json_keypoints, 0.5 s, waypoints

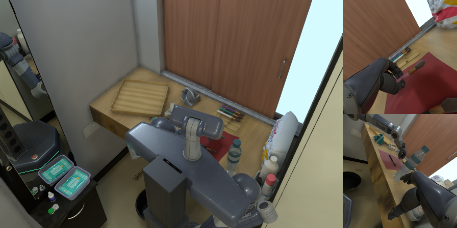R 248 -151 902, 18 25 -95, 54 78 31, 96, tips 15 -12 123, 21 106 124, 4 106 125, -13 107 122, -28 104 102. L 498 238 856, 34 1 -94, -94 -7 -34, 10, tips 16 -36 123, 21 -61 125, 4 -61 125, -13 -59 122, -27 -59 109. Base. Camera -515 -427 2235, 50 49 -72, 69 -73 -1
{"right": {"points": [226.6, -181.3, 1016.6, 216.2, -196.2, 884.5, 279.3, -105.7, 920.3], "thumb": [14.9, -12.0, 123.1], "index": [21.1, 105.6, 124.2], "middle": [4.0, 106.3, 125.3], "ring": [-12.5, 106.7, 121.6], "little": [-28.1, 104.4, 102.2]}, "left": {"points": [457.2, 236.5, 968.5, 484.0, 236.5, 850.5, 512.2, 238.6, 860.8], "thumb": [16.0, -35.8, 123.0], "index": [20.6, -61.0, 124.7], "middle": [4.5, -60.9, 124.5], "ring": [-12.6, -59.2, 121.5], "little": [-27.1, -59.5, 109.4]}, "base": [0.0, 0.0, 0.000]}

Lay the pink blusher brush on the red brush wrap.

{"right": {"points": [226.5, -181.5, 1016.4, 216.1, -196.2, 884.4, 279.3, -105.8, 920.3]}, "left": {"points": [383.2, 229.9, 960.5, 415.4, 227.7, 844.5, 434.2, 228.9, 851.4], "thumb": [16.2, -42.3, 121.0], "index": [21.2, -56.2, 123.7], "middle": [4.5, -59.4, 123.5], "ring": [-12.1, -57.6, 120.6], "little": [-27.0, -59.5, 109.4]}, "base": [0.1, 0.0, 0.000]}
